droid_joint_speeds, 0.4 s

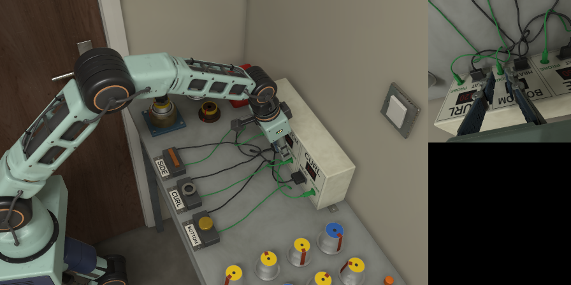R joints -8 39 9 81 -8 41 4, 676 167 107, 32 9 -94, -27 96 0, 24. Torso joints 330. Camera 386 -609 1083, 9 64 -76, 99 -14 0

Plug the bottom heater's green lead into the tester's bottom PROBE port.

[0.03, -0.24, 0.02, 0.20, 0.03, 0.04, -0.01, 0.54, 0.000]
